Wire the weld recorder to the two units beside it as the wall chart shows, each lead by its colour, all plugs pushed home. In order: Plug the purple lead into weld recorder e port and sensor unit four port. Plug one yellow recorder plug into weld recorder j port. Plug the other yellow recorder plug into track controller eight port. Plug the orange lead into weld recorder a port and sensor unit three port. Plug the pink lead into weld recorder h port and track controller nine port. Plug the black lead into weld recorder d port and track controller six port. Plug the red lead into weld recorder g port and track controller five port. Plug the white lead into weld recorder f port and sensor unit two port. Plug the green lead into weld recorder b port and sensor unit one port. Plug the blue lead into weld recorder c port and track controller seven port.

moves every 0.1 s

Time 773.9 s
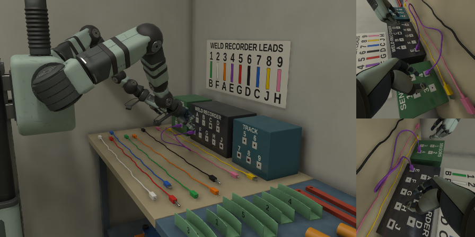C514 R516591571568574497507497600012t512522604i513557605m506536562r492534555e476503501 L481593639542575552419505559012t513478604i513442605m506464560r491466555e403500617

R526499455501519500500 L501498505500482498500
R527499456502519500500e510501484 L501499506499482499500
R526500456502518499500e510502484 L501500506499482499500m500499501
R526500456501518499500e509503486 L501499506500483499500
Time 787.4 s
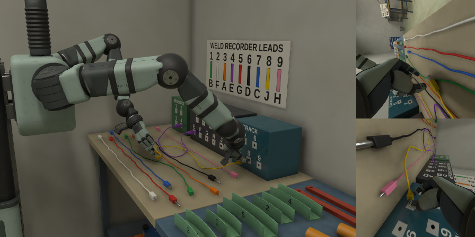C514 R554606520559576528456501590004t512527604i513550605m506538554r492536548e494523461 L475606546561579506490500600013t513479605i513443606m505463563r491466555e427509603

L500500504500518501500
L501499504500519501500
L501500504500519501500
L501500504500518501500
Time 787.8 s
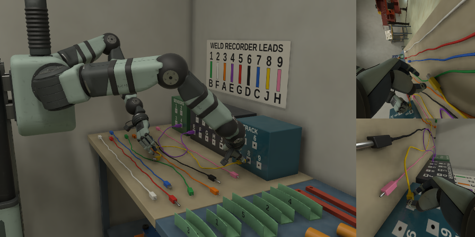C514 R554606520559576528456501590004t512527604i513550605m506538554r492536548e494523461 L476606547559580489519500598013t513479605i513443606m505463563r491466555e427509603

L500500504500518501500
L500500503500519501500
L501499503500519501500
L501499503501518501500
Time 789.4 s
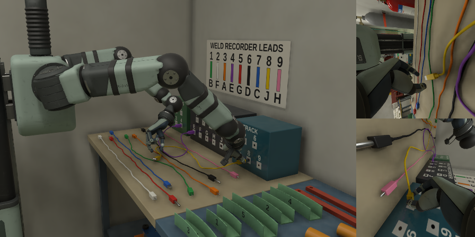C514 R554606520559576528456501590004t512527604i513550605m506538554r492536548e494523461 L478606551514582445597500524013t513479605i513443606m505463563r491466555e441523586

L501500503502518500500e506527487
L501500502501519500500
L501500502501519500500
L501499502501518500500
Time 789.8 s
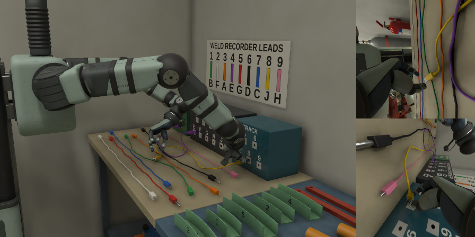C514 R554606520559576528456501590004t512527604i513550605m506538554r492536548e494523461 L479607552498584445600500496013t513479605i513443606m505463563r491466555e444533581

L500499501501518499500
L500499501500518499500
L500499501501518500500
L500499502501516500500
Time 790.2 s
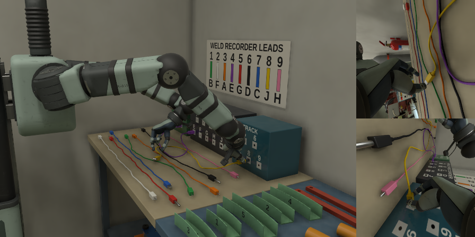C514 R554606520559576528456501590004t512527604i513550605m506538554r492536548e494523461 L480607553485584448596499472013t513479605i513443606m505463563r491466555e446539574

L500499502501513500500
L499499501501508500500
hold
L498499500500501499500
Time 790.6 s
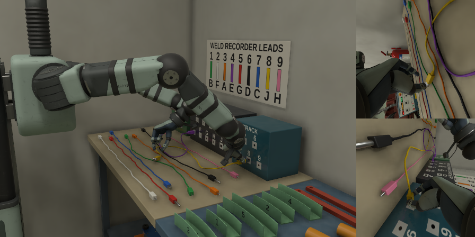C514 R554606520559576528456501590004t512527604i513550605m506538554r492536548e494523461 L480607553477585452590500457013t513479605i513443606m505463563r491466555e446541571

hold
hold
L497501500499498501500
L496504500497495502500
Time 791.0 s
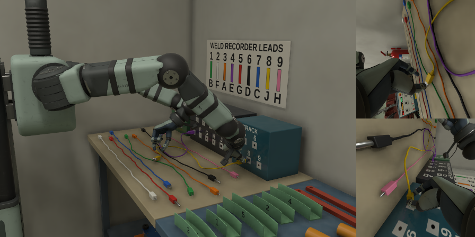C514 R554606520559576528456501590004t512527604i513550605m506538554r492536548e494523461 L480607553477584451590500457013t513479605i513443606m505463563r491466555e446542571

L495509499496494502500
L496513499496494502500
L497515499497495502500
L496515499e494530493
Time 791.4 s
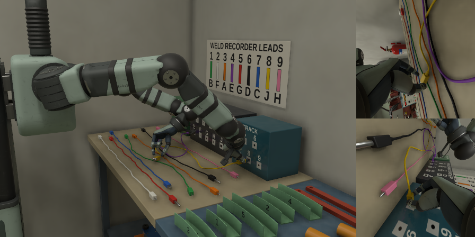C514 R554606520559576528456501590004t512527604i513550605m506538554r492536548e494523461 L480612552478581445594501465013t513479605i513443606m505463563r491466555e445549572

L495511499
L496505500500500499500
L497500500
hold
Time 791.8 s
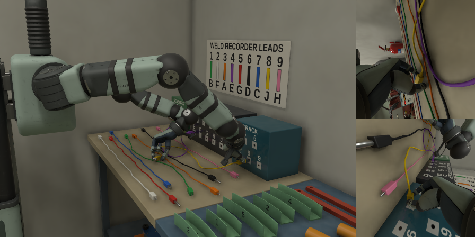C514 R554606520559576528456501590004t512527604i513550605m506538554r492536548e494523461 L480615552479581445594501466013t513479605i513443606m505463563r491466555e444553570

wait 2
Lt500496500i499503500
Lt500493500i500506500
hold
Lt500494500i501507500
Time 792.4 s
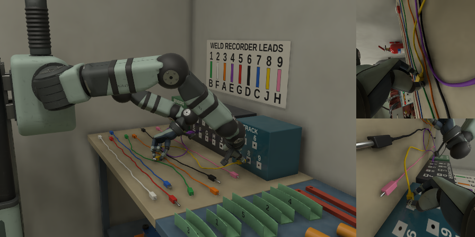C514 R554606520559576528456501590004t512527604i513550605m506538554r492536548e494523461 L480615552479581445594501466005t513473605i513448606m505464563r491466555e444553571

Lt500494500i501506500
Lt500498499i500503499
Lt501492497i501508497m500500499r500500499
Lt501487495i502513495m500500497r500500497
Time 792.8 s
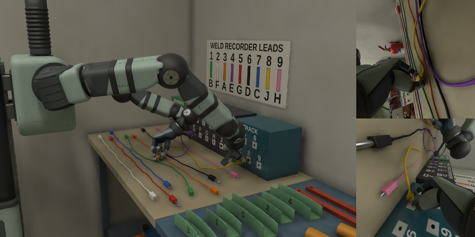C514 R554606520559576528456501590004t512527604i513550605m506538554r492536548e494523461 L480615552479581445594501466003t513472605i513450606m505463562r491466555e444553571

L497497500t502485494i503514494
L498489500500498500500t501485495i502515495m500500497
L498482500500495500500m500500497r500500498
L498486499501489500500t502485495r500500498
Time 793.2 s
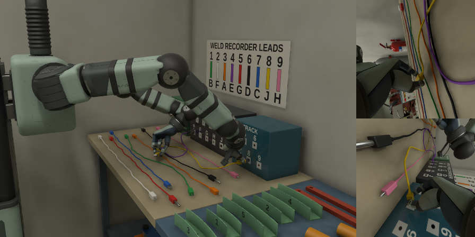C514 R554606520559576528456501590004t512527604i513550605m506538554r492536548e494523461 L480611552482581444596501471002t512471604i513450606m505463558r491466552e444549573

L498493497501484500500i503515494m500500497r500500498
L498496497501482500500r500500498
L498496496501481500500
L498497496501481500500m500500498r500499498
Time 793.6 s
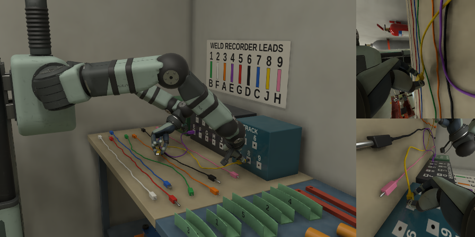C514 R554606520559576528456501590004t512527604i513550605m506538554r492536548e494523461 L481609550498582443600502499002t512471604i514450606m505463556r491466549e444542580

L499497496502481500500
L499497496502481499500
L499497495501482499500m500499498r500499499
Rt501507498i501495499 L500497495501482500500
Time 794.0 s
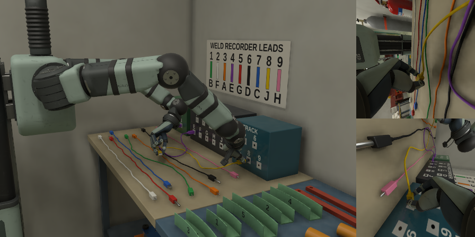C514 R554606520559576528456501590004t512527604i513550605m506538554r492536548e494523461 L482609548514583447596501527002t512471604i514450606m505463554r491465548e443534583

L501498496501481501500
L501498496501481501500
L501497496502482500500
L502497495502482500500
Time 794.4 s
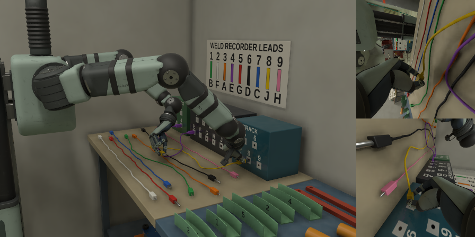C514 R554606520559576528456501590004t512528604i513551606m506538554r492536548e494523461 L484608546527585455585501553002t512471604i514450606m505462553r491465547e443525583

L502497495501481501500
L502497496501481501500
L503497496501482500500
L505498496501482501500
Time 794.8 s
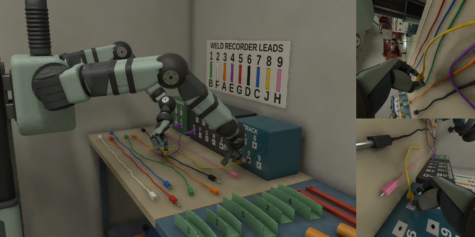C514 R554606520559576528456501590004t512528604i513551606m506538554r492536548e494523461 L486607544536586464569501572002t512471604i514450606m505462553r491465547e442517582

L507498496501481501500t503485495r500499499
L509497497501481501500
L509497497501482501500
L509497498501482501500
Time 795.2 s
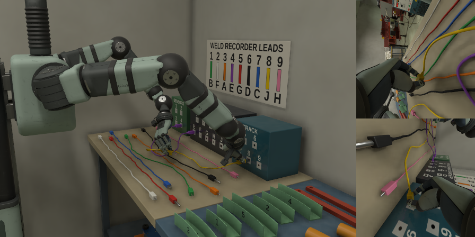C514 R554606520559576528456501590004t512528604i513551606m506538554r492536548e494523461 L490607543543587477546501589002t513471604i514450606m505462553r491464547e441512581

L510497498501481501500
L511497498500481501500
L512498499500481501500
L515498502500481501500
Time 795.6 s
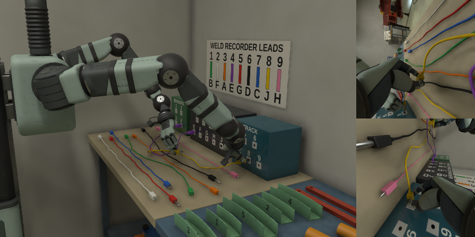C514 R554606520559576528456501590004t512528604i513551606m506538554r492536548e494523461 L497606543545589492515501599002t513471604i514450606m505462553r491464547e440509580

L517497504500482500500
L518497505500482500500
L519497505500481500500t504485495i501514495
L521497507500481500500
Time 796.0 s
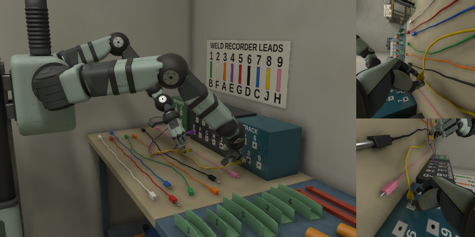C514 R554606520559576528456501590004t512528604i513551606m506538554r492536548e494523461 L506605546545589505487501599003t514471604i513450606m505462553r491464547e440508578

L524498510500481500500
L531499514500482500500
L536499518500483500500
L536501520500486499500
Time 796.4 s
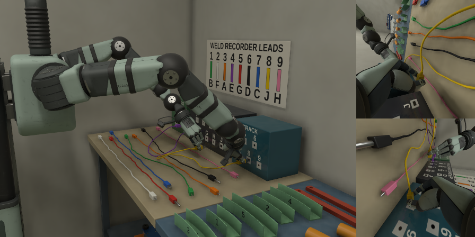C514 R554606520559576528456501590004t512528604i513551606m506538554r492536548e494523461 L520605553541589517461500592002t515471604i513450606m505462553r491464547e442512577

L533502518500491499500t500486495
L528504515500495500500
L522503512
Ri501493498 L511502507
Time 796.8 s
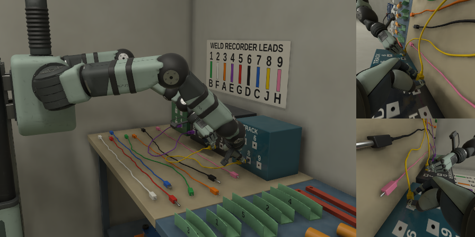C514 R554606520559576528456501590004t512528604i513551606m506538554r492536548e494523461 L532607559540590520455500589002t515471604i513450606m505462553r491464547e444524577

hold
hold
hold
hold
hold
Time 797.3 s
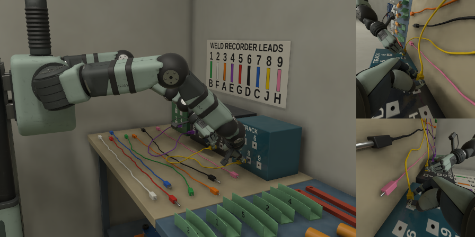C514 R554606520559576528456501590004t512528604i513550606m506538554r492536548e494523461 L532607559540589520455500590002t515471604i513450606m505462553r491464547e445525577

L499499502
Lt499486495i503515494
hold
hold
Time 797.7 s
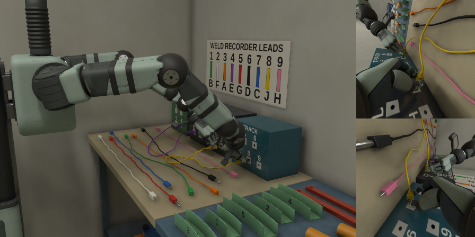C514 R554606520559576528456501590004t512528604i513550606m506538554r492536548e494523461 L532607559540589520455500590002t513471604i514450606m505462553r491464547e445525577

hold
hold
hold
hold
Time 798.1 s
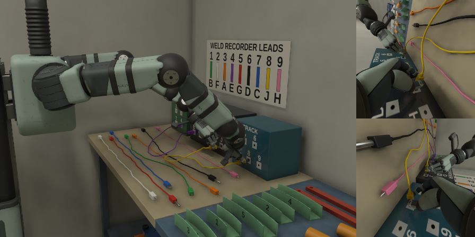C514 R554606520559576528456501590004t512528604i513550606m506538554r492536548e494523461 L532607559540589520455500590002t512471604i514450606m505462553r491464547e445525577

R499498500502498502500 L500499501498498499500
R499498500504495505500 L501500502497497498500
R500498499505494505500 L501500502496496497500
R500499498505495505500 L502499501496496497500t503486495
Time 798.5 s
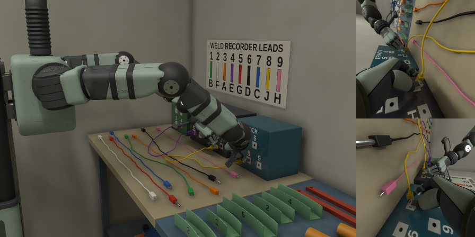C514 R555606520552577536450493586004t513528604i513550606m506538554r492536548e494528459 L534608560542589518451506587002t512471604i514450606m505462553r491464547e444526578

R500499499 L501499501497498499500
R501498501 L501499502
R501498503 L501499502
R501499503 L502498502
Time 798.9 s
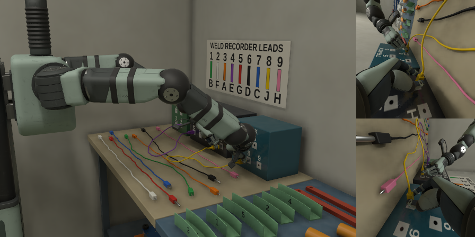C514 R556606520550578538449491585003t513528604i513550606m506538554r492536548e495532459 L535607560542589516450508586002t513471604i514450606m505462553r491464547e444528579

R503498502 L503498503
R505498502i501492497 L503499504
Rt499507498i501491497 L502499504
Rt499506498i501492497
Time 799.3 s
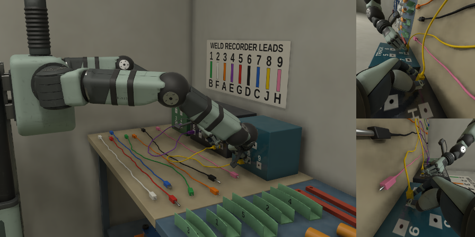C514 R557606520550578538449491585003t514528604i513550605m506538554r492536548e495535460 L536607561542589516451508587002t514471604i515450606m505462553r491464547e445531578

Rt499508497i501491497r500500499
Rt499509497i502490497m500500499
Rt499511497i502489497
Rt499512496i502487495
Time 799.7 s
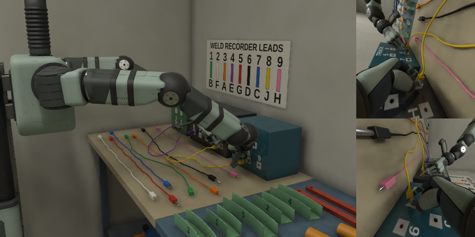C514 R557606520550578538449491585003t513529604i514550606m506538553r492536547e495535460 L536607561542589516451508587002t513471604i515450606m505462553r491464547e445531578

Rt500513496i502486495
hold
hold
Rt499513496
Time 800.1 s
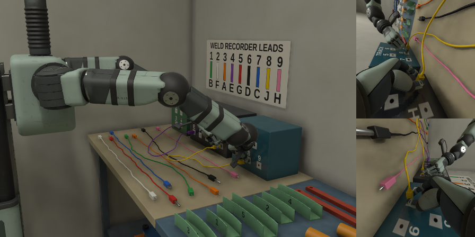C514 R557606520550578538449491585002t514529604i514550606m506538553r492536547e495535460 L536607561542589516451508587002t513471604i515450606m505462553r491464547e445531578

hold
hold
hold
hold
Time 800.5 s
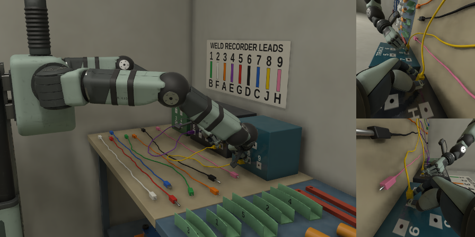C514 R557606520550578538449491585003t513529604i514550606m506538553r492536547e495535460 L536607561542589516451508587002t513471604i515450606m505462553r491464547e445531578

hold
hold
hold
Lt503486495
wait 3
R496499500t501513495i501486494
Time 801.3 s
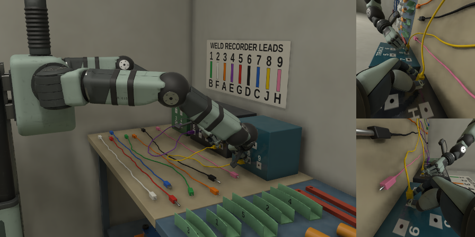C514 R557606520550578538449491585003t512529604i514550606m506538553r492536547e495535460 L536607561542589516451508587002t514471604i515450606m505462553r491464547e445531578

R493499499499501499500
R492500501498502498500t502511496i501488495
R493500502496504496500t502510497i502490497
R495500503495505495500t502506499i501495499
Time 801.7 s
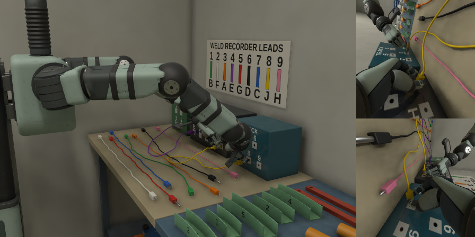C514 R555606520555577533453496588003t512528604i513550605m506538553r492536547e494528460 L536607561542589516451508587002t514471604i515450606m505462553r491464547e445531578

R496500503496505495500t501507498i501494498
R496500501497503497500t501506498
Rm500500501r500500501
hold
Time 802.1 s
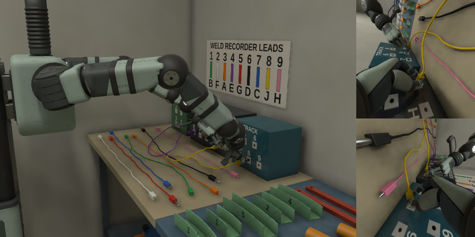C514 R555606520559576528456501590004t513527604i513550605m506538554r492536548e494523462 L536607561542589516451508587002t514471604i515450606m505462553r491464547e445531578

R499499500
hold
hold
hold
hold
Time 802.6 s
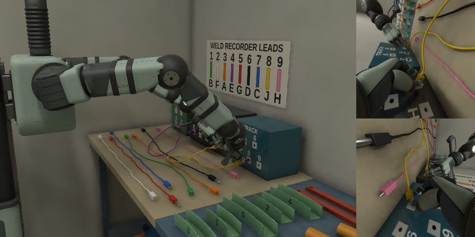C514 R555606520558576528456501590004t513527604i513550605m506538554r492536548e494524462 L536607561542589516451508587002t514471604i515450606m505462553r491464547e445531578

R500498501500497502500
R502497501499495504500
R502497500498494505500
R501497500498494505500
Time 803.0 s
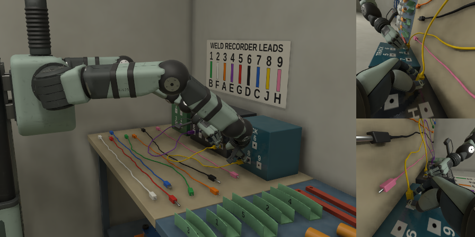C514 R556606521552580531449500586004t513527604i513550605m506538554r492536548e494527463 L537607561542589516451508587002t514471604i515450606m505462553r491464547e445531578

R501498500499496503500
R501498501
R501498502
R502498503
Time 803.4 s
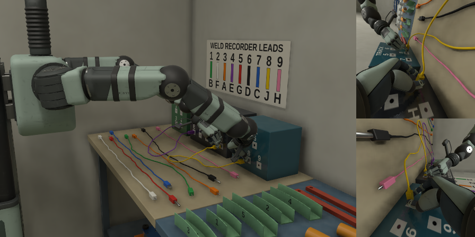C514 R557605521549581532447499585004t513527604i513550605m506538554r492536548e495530463 L536607561542589516451508587002t514471604i515450606m505462553r491464547e445531578

R503499503
R504499503
R503499502t499508498i501491498
Rt499506498i501493498r500500499
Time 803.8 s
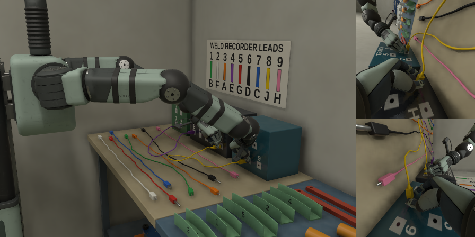C514 R559605522549581532447499585003t514528604i513550606m506538554r492536548e495533464 L537607561542589516451508587002t514471604i515450606m505462553r491464547e445531578

Rt498507498i501491497m500500499
Rt499508497i502489496
Rt499510497i502488496
Rt499512496i503486495
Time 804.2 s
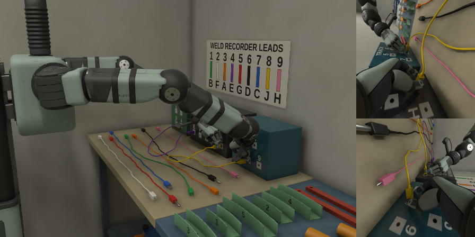C514 R559605522549581532447499585003t514528604i513550605m506538553r492536547e495533464 L536607561542589516451508587002t514471604i515450606m505462553r491464547e445531578

R496499500t499513496
R493499498500501499500
R492500499501503497500t499511497i500488496
R494500501501505496500t501506498i500492497
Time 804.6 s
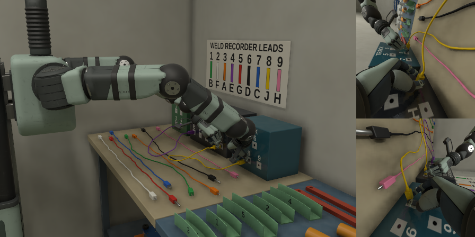C514 R557606521553579531450500587003t511528604i514550605m506538553r492536547e495529463 L537607561542589516451508587002t514471604i515450606m505462553r491464547e445531578

R495501501501506496500t502505499i500494498
R495501501501505495500m500500501
R496500501501503497500r500500501
Rt501507498
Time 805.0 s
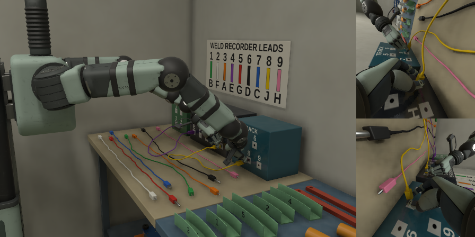C514 R556606521558576528455501589004t512527604i514549605m506538554r492536548e494525463 L537607561542589516451508587002t514471604i515450606m505462553r491464547e445531578

hold
hold
hold
hold
R498498500
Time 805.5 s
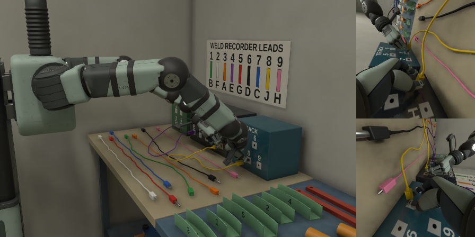C514 R556606521558576529455500589004t512527604i514550605m506538554r492536548e494525463 L537607561542589516451508587002t514471604i515450606m505462553r491464547e445531578

hold
hold
hold
R489492496
R479484490
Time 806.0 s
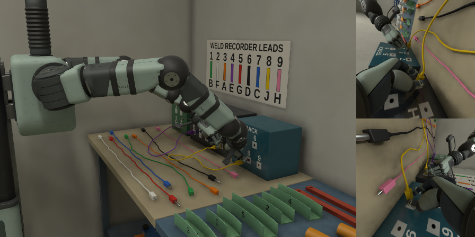C514 R556606521558576529455500589004t512527604i514550605m506538554r492536548e494522462 L537607561542589516451508587002t514471604i515450606m505462553r491464547e445531578

R470483482500503500500t501507498
R465488474500506500500t502509498i501492498
R463494467500508500500t502510497i501491497r500500499
R463499464499510500500t501511496i501489496m500500499 Lt504486495
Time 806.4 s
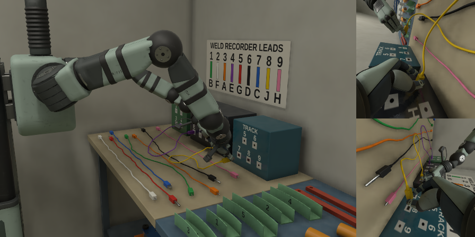C514 R541600509560576524463500593003t513528604i514550606m506538554r492536548e489507454 L537607561542589516451508587002t514471604i515450606m505462553r491464547e445531578

R462501463499510500500t501512496i502487495
R462502463500510500500t501513496i502486495
R463502462500511500500e487493468
R464502462500511500500
